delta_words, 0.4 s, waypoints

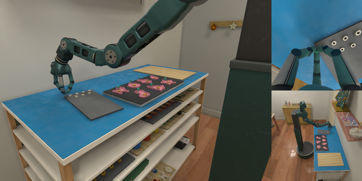R -371 294 800, 0 100 0, 96 0 -29, 7, tips 0 -11 152, 10 6 152, -11 6 152. Base. Camera 1115, 0 34 94, 100 1 0

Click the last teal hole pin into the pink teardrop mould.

R right 6 up 39 away 5 tipaway 0 close 7t500508496i489494494m511494493 B500500500
